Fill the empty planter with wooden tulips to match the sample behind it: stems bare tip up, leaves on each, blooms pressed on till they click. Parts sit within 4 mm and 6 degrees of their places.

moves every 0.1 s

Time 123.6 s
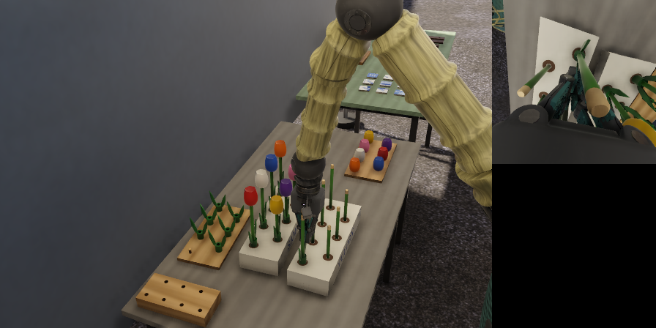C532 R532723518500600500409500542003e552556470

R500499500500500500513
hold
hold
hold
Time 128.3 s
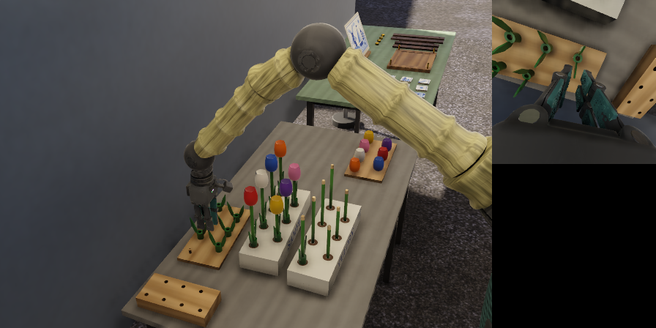C532 R459728541500600500465500406019e534586499

R495513501
R496514501
R498512500
R500508499
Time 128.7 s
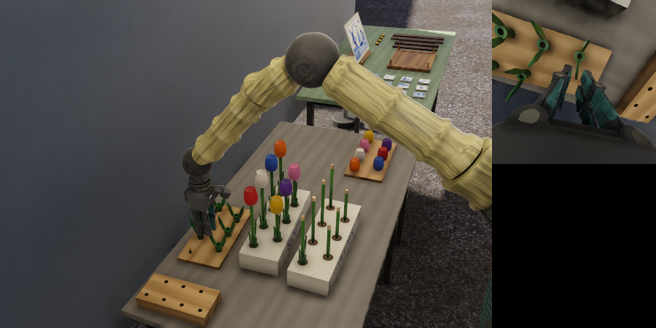C532 R458734542500600500465500406019e531591500

R500503499
hold
R500499500500500500481
hold
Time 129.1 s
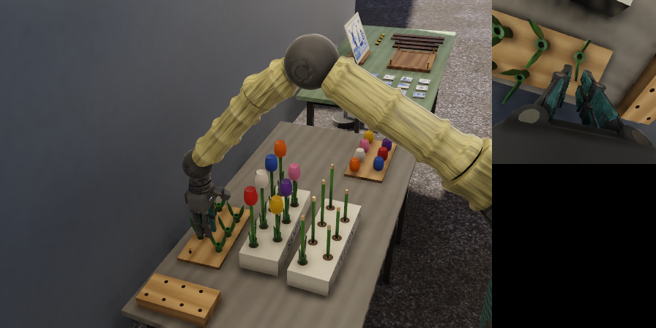C532 R458735542500600500465500406018e531592500

hold
hold
hold
hold
R500491499e501495494
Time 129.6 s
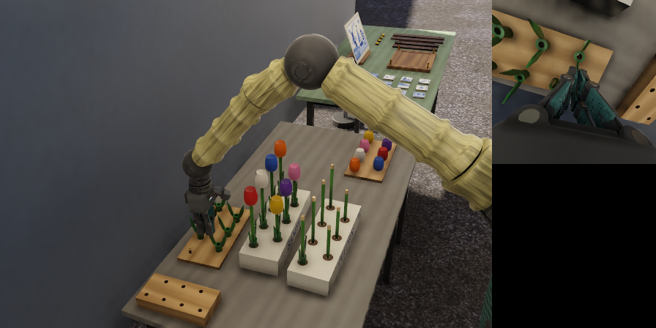C532 R458735542500600500465500406003e531592500

R500482499
R500471499
R501463500
R501453500500504500500
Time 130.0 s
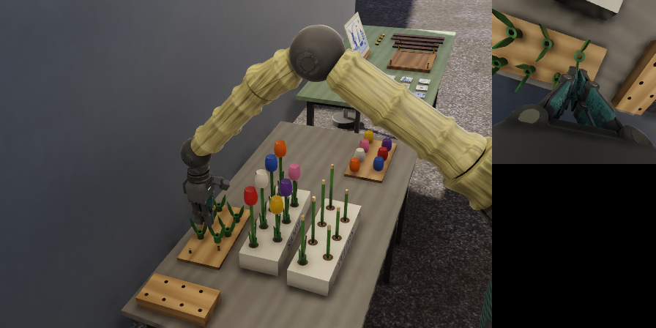C532 R457724542500600500465500406003e534585497

R501447499500509500500
R503443498500514499500
R505444498500517499500
R507445497500519499500
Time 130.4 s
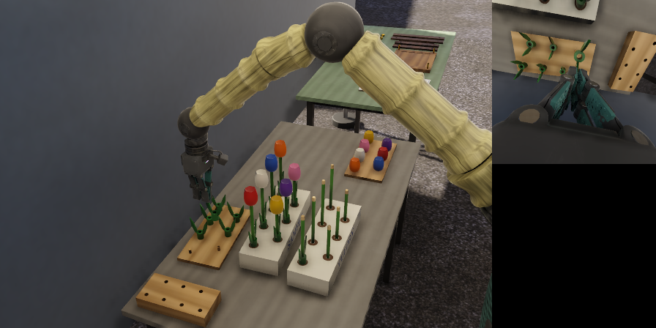C532 R459700542500600500448500415003e542572490

R511446497500519499500
R516446496500519500500
R522448494500519500500
R529453492500519499500
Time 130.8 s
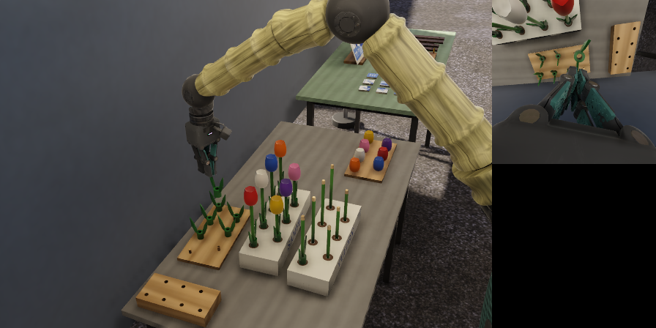C532 R464680540499600500428499431003e551560479

R536460490500520499500
R543470489500520499500
R549478488500519499500
R553489487500519499500e525480467
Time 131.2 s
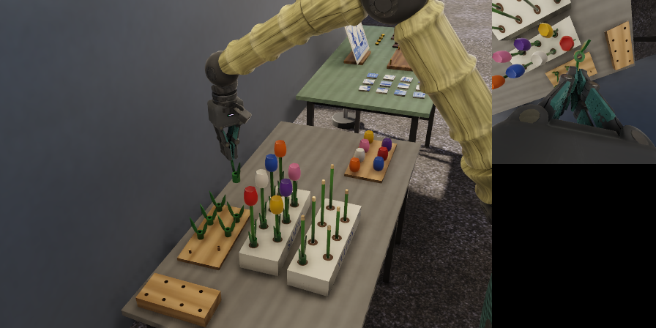C532 R481664536499600500411499455003e564548466

R554498487500519499500
R553505487500519499500
R554510487500519499500
R554513487500519499500
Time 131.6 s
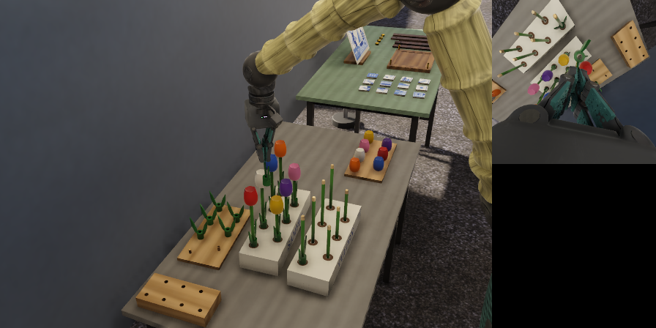C532 R507664530499600500401499486003e574541454

R553515487500519499500
R551517487500519499500
R549519488500518499500
R544520489500516499500
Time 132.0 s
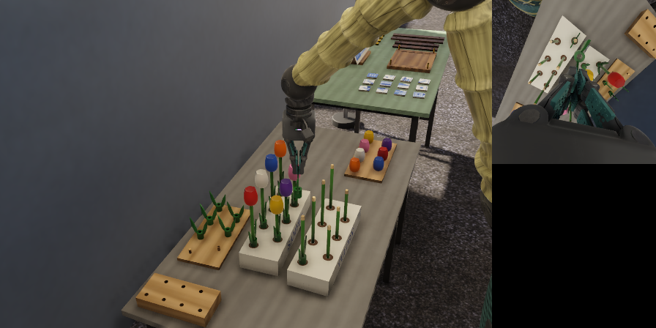C532 R529671524499600500401499514003e580538445

R538521491500515499500
R530522492500514499500
R524524494500512499500
R516526496500510499500
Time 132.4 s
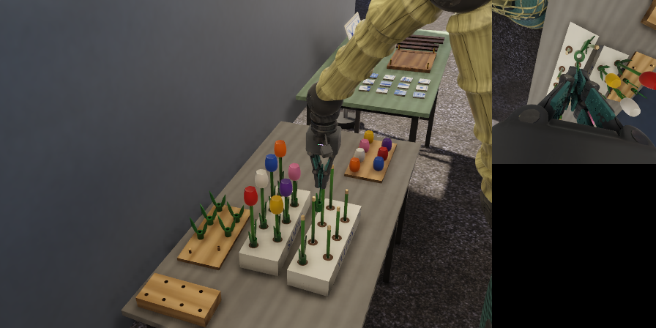C532 R541680521500600500405500532003e579539444

R510526498500509500500
R504520499500505500500
R501513499500502500500
R500506499
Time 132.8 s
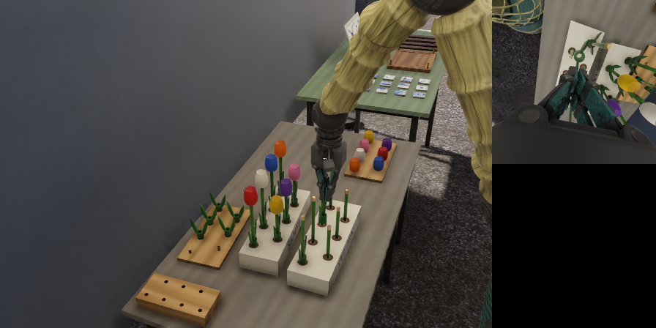C532 R545690520500600500409500542003e575541449

hold
hold
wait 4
R501500500
R504500501
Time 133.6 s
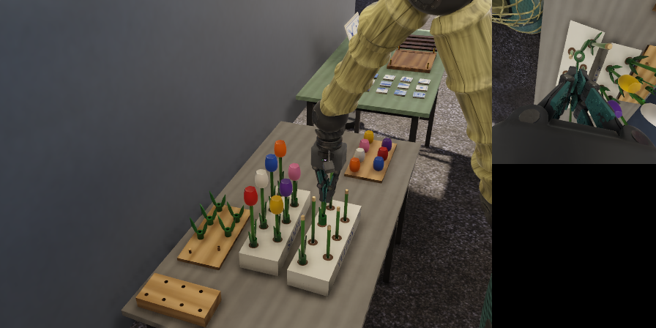C532 R545691520500600500409500542003e574541449

R505501501
R506501501
R506501501
R506501501500499500500
